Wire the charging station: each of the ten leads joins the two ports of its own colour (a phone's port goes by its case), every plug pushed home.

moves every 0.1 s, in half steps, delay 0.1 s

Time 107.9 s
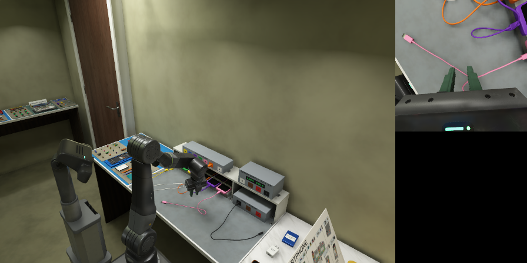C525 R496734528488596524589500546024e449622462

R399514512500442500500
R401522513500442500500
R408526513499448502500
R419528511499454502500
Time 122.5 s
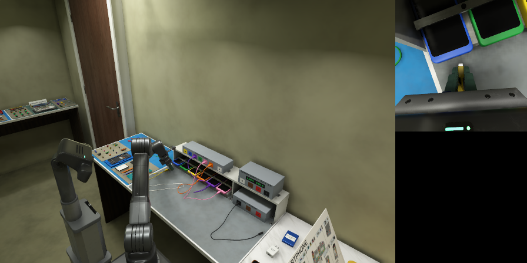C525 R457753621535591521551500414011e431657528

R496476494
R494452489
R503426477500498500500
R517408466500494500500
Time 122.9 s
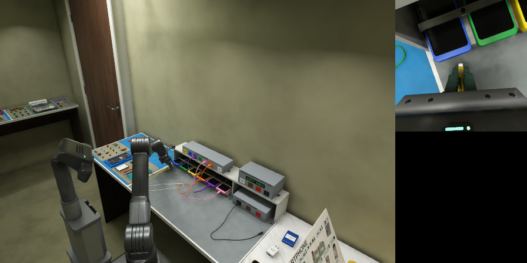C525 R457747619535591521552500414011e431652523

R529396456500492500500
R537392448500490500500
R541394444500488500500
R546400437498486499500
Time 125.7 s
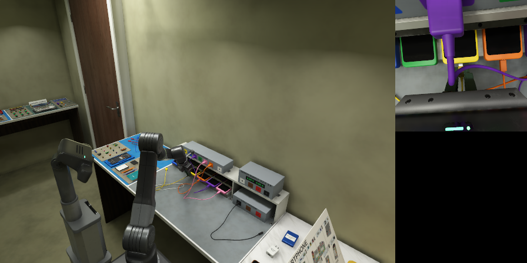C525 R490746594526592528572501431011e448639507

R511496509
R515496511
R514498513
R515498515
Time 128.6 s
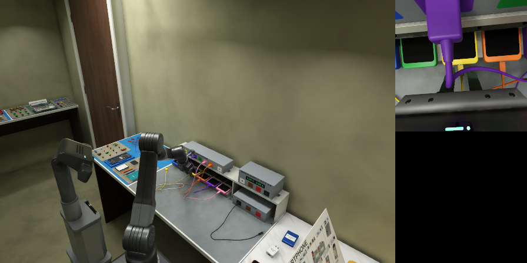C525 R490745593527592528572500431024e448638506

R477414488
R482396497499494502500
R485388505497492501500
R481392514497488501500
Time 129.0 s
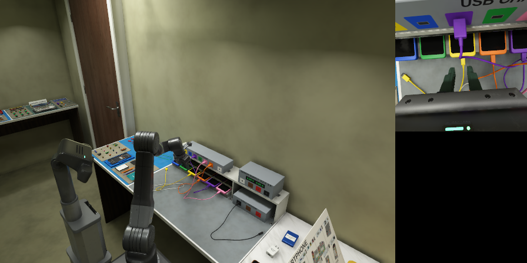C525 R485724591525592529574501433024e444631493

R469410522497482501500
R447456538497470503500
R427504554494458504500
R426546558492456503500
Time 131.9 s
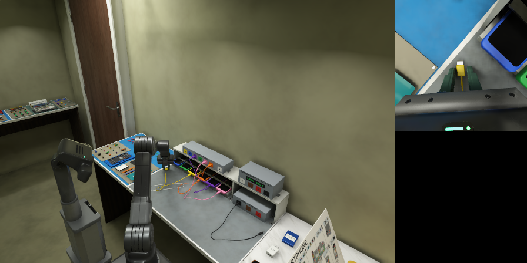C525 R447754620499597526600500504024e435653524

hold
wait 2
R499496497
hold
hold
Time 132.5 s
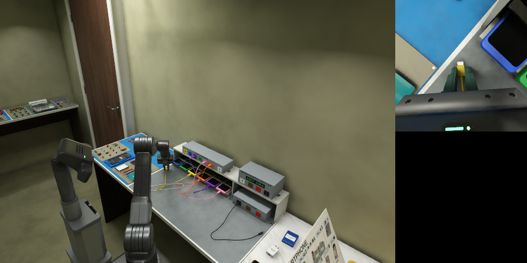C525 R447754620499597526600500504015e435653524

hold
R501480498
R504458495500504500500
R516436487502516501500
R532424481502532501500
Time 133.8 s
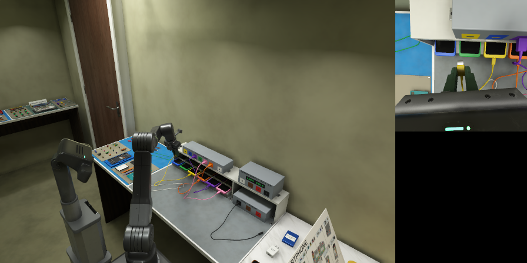C525 R469716610520595525578500437015e440638507

R535502521
R522502516
R508500506
hold
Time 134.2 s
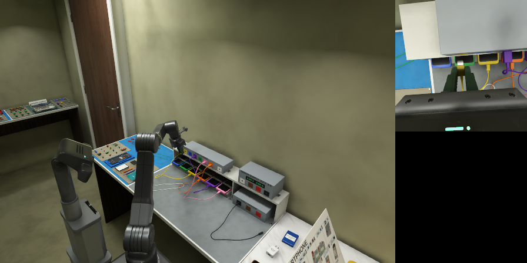C525 R476715614523595523572500431015e442642512

R499498497502502501500
hold
R501498498500500500500
hold
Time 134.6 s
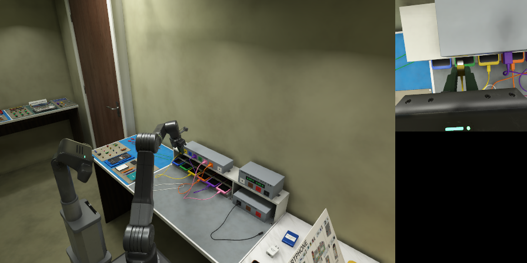C525 R476715614523594524572501430015e443642512

hold
R500498496
hold
R503498499497500501500
R506498502494500504500
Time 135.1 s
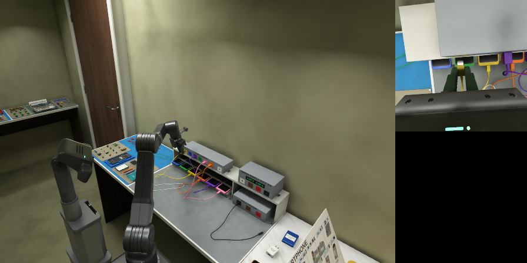C525 R477715614523594524572500430015e443642512

R507498505
R507498505499500502500
R507496505
R508498506
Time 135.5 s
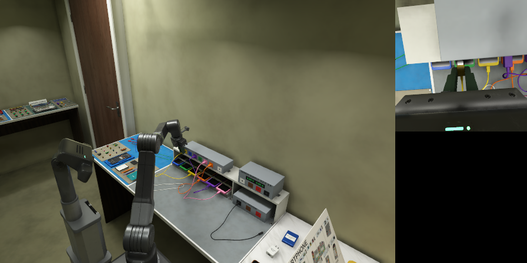C525 R478715615521596521572500430015e444644514

R508498506
R508498506
R509498508
R513498510
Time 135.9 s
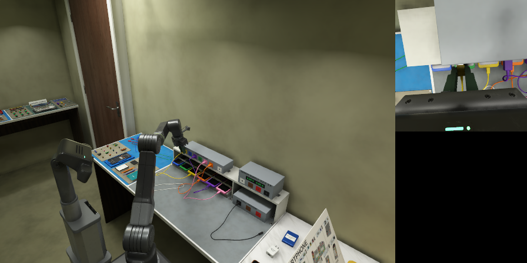C525 R479715616520596520572500431015e444646516

R514498513
R512498512
R516498513
R502500501500500500500
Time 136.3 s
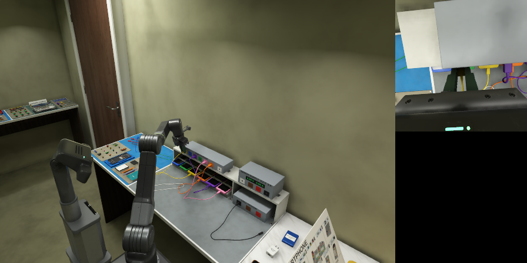C525 R480715617519596519572499430015e445648518

R502500501503500497500
hold
hold
hold
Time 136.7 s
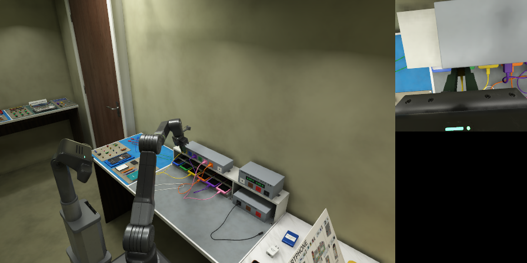C525 R480715617520596519572499430015e445647518

hold
hold
R501498498503500497500
R498498495
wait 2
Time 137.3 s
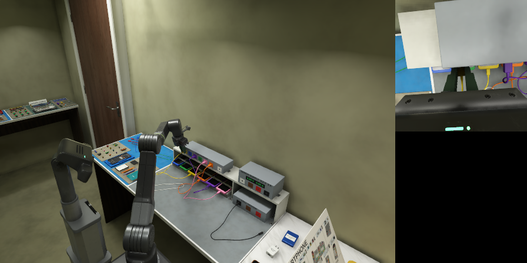C525 R480715617521596521572499430015e444646517

R499498493500500500510
R499498493500500500509
hold
hold
R498498495
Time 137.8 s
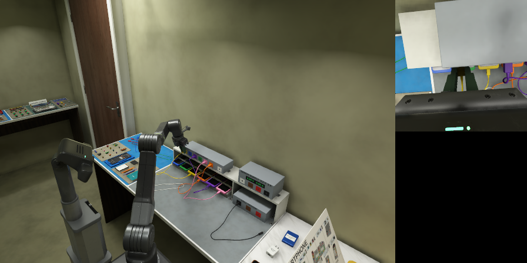C525 R480715617521595521572500430016e444645516

hold
hold
hold
R492480488
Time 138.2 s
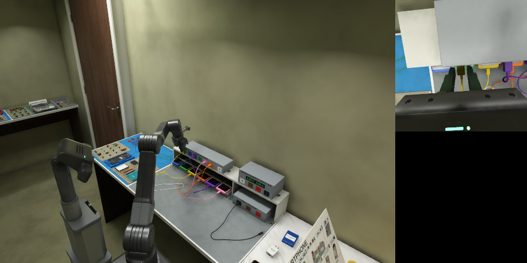C525 R479715617521596521572499430024e444646516

R481466477502496501500
R469464465502480501500
R461474458501462498500
R460486457503450499500
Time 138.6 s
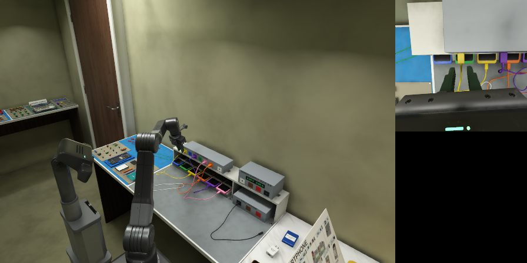C525 R474709612518595524579500439024e443641510

R461496458503442499500
R463502458503440499500
R461502458504440500500
R461502458504440500500
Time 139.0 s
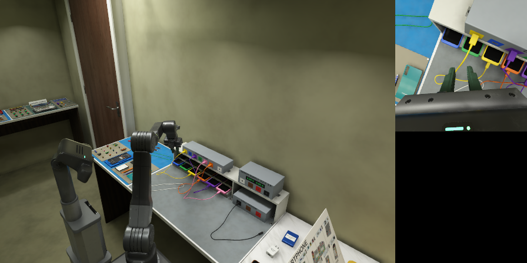C525 R466709603507595532598500478024e441633498

R463504458504440502500
R463510458504438502500
R463518458504438502500
R463526458504440502500
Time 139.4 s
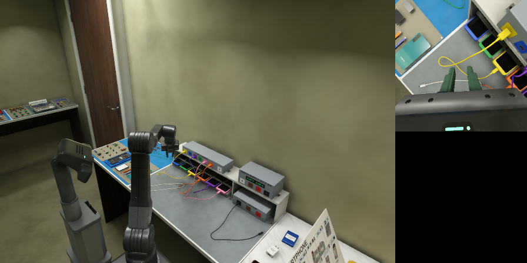C525 R456712593489593534595500530024e441628487

R463532458502440501500
R462542460502440501500
R462550460503440503500
R466554462503444503500
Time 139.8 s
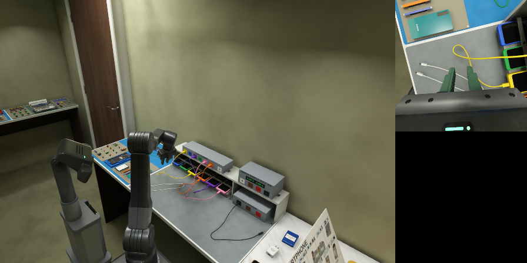C525 R449720585475593529576500565024e442628486

R469554465501450503500
R475546472501458503500
R480538476501466503500
R485528483500476500500
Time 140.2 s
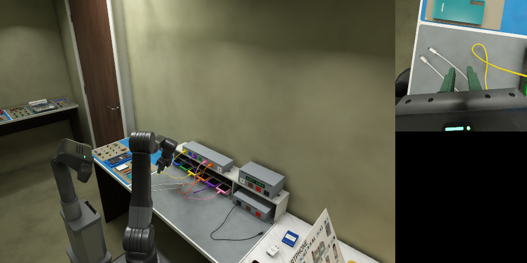C525 R442732578464591518546500589024e442629490

R490518487500484500500
hold
hold
R501498498
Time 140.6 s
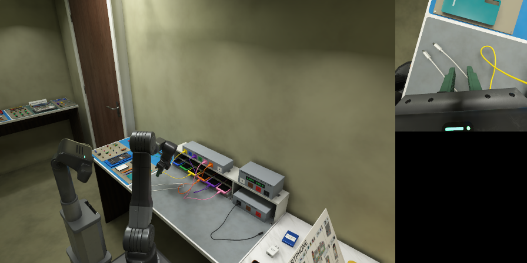C525 R441735577463591515539501592024e442630492

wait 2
B500504500
B500510500
B500517500
B500524500
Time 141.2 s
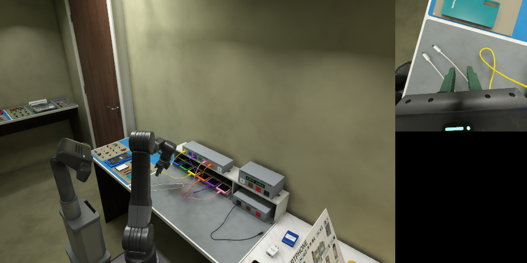C525 R438734579462591516539500592024e439630494

B500531500
B500537499
B500543499
B500549499
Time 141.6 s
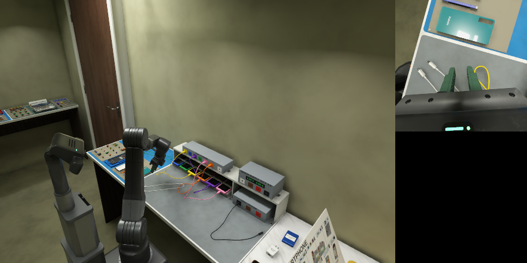C525 R428734589463591516539500592024e431630502

B500553499
B500557499
B500561499
B500565499
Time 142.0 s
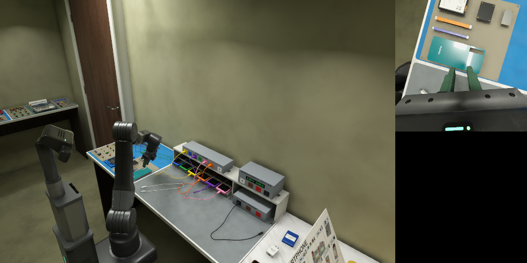C525 R411734605463591516540500592024e415630518

B500568499
B500569499
B500570499
B500570499
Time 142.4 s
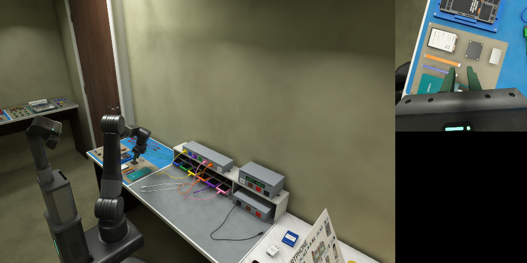C525 R390735627463591516540501592024e394630539

B500570499
B500570499
B500568499
B500565499
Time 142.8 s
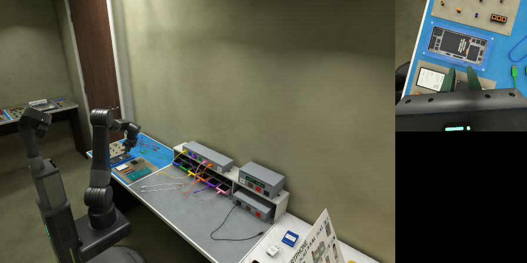C525 R365735651463591516540501592024e366630566

B500562499
B500559499
B501554499
B501549499
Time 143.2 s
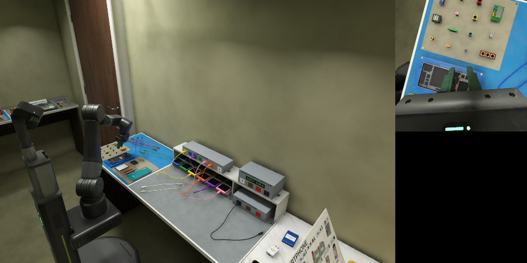C525 R349735667463591516541501591024e351630580

B500544500
B499538500
B500532499
B500526499
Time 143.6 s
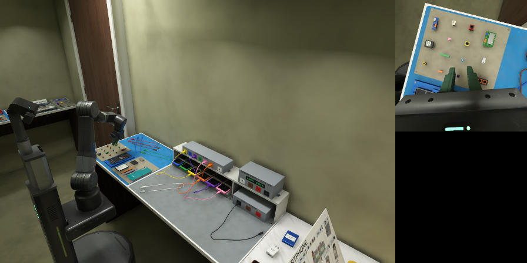C525 R336735681463591516541501591024e337630594

B500519500
B500512500
hold
hold
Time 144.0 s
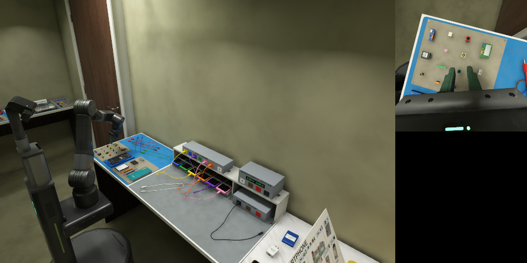C525 R331735686463591516541501591024e331630600

hold
hold
hold
R520500497
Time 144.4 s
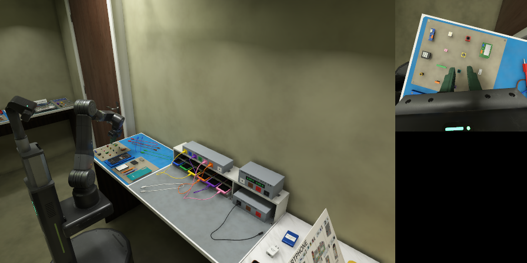C525 R331735686463591516541501591024e331630601

R546500499
R577502501
R599504501
R613504502
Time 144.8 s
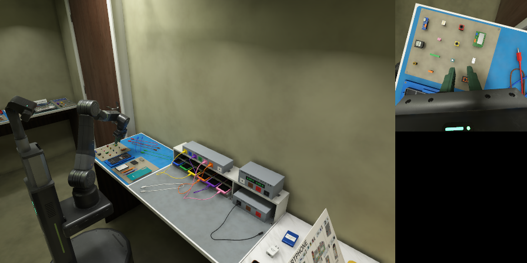C525 R343735686463591516541501591024e335631602

R620504503500498500500
R623506504
R621512504
R611518502
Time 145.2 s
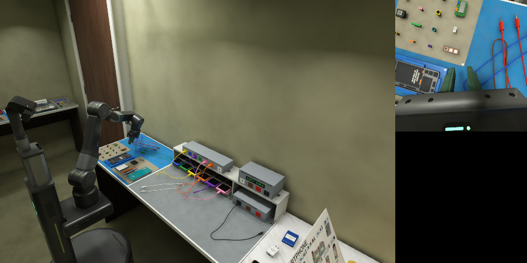C525 R370737687462591516540501592024e347636609

R597522500
R577522501
R562522501
R543518500501500498500
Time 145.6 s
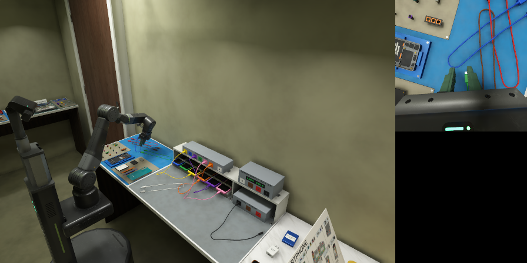C525 R390742688462591516540501592024e359643615

R529512499
R513504499
hold
hold
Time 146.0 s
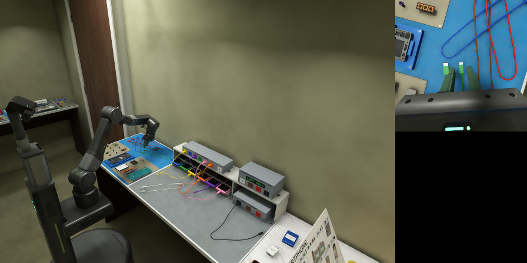C525 R396744688463591516540500592024e363647617

R498510499
R499524497502500501500
R499532497
R499532497
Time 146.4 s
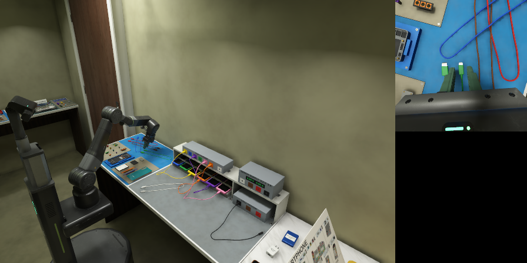C525 R396748688462591516540500592024e364647618

R498526499501502498500
R498516499
R499506497
R499502497
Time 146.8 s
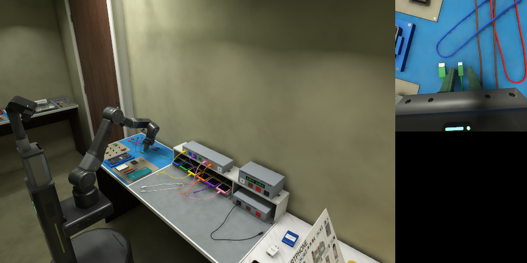C525 R396753688463591517541499591024e365649619

hold
R499498497500500500476
hold
hold
hold
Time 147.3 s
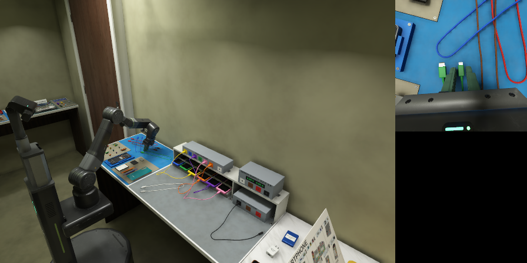C525 R396753688463591517541499591011e365649619

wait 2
R489486489
R483472478
R493454469500508500500
R512444464499516502500
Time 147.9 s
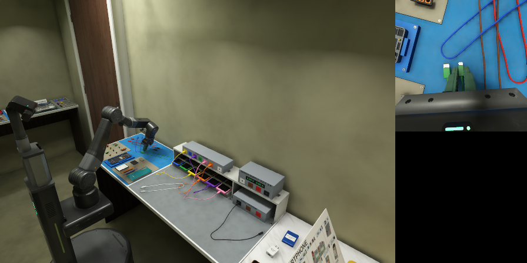C525 R394750686463591517541499591011e363646617

R539444447501530503500
R560454427502544501500
R570456418502552501500
R572456417500554500500
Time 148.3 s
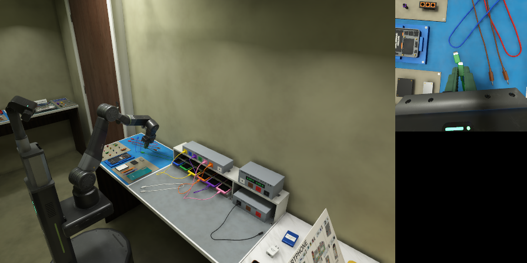C525 R403738672468591528564499577011e362636600

R573456415499554502500
R571456414500554500500
R570456416500554500500
R570454416500554500500
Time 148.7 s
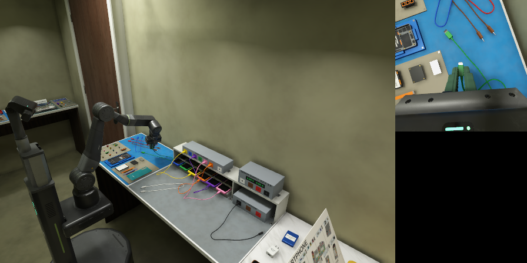C525 R418730656480590538588500548011e361631589

R572456417500554500500
R570456416502554501500
R570456416503554499500
R570456416501554498500
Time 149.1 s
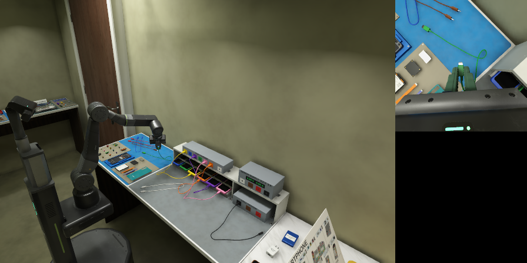C525 R434720638496590544600500508011e359627578

R570456416500554500500
R570458416500554500500
R573466415501554498500
R570484416501554498500
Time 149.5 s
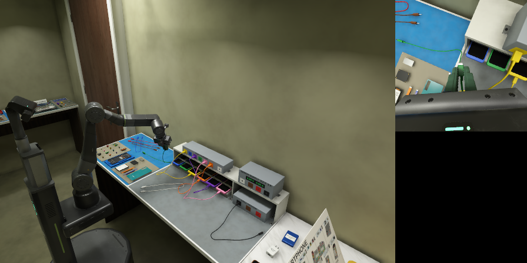C525 R450710619514590542594501467011e357626571

R558526431501546498500
R544564449499534497500
R528594468498522499500
R516608483500512500500
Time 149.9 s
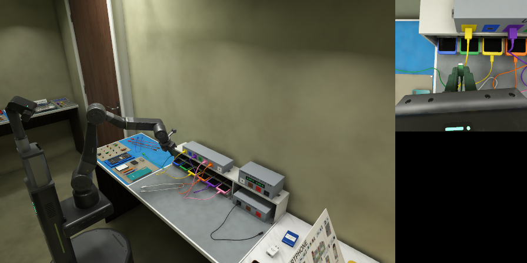C525 R464715603529589535577500437011e362627569

R511604494501506498500
R514590502501506498500
R520568515
R523546522
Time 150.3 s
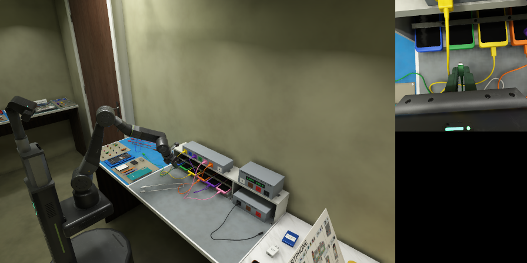C525 R468738601532589533572500431011e373632572

R520526521
R515514517
R506506511
hold
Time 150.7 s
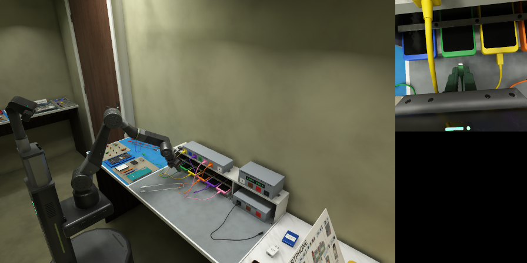C525 R473746606532589533572500431011e380637576

hold
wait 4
R497496501
hold
hold
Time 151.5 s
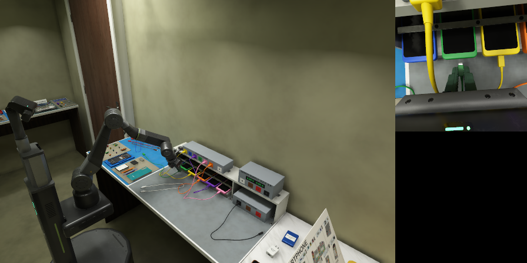C525 R473746607532589533572500431011e381637576

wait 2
R499500502498502499500
R502500505
R504498506
R504498506
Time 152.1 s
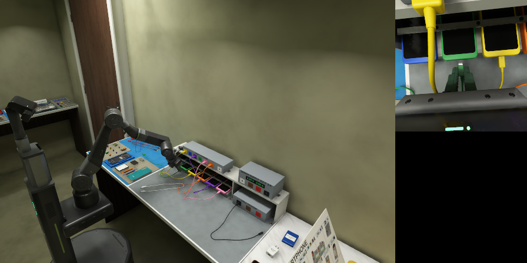C525 R473746607532589532571500430011e381637577

R504498506
R505500509
R507500509500500500500
R508500512
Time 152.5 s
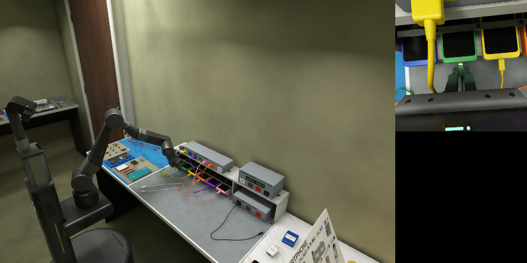C525 R474746608532589532572500430011e382638577

R512500513
R513500516
R517500517
R518500520
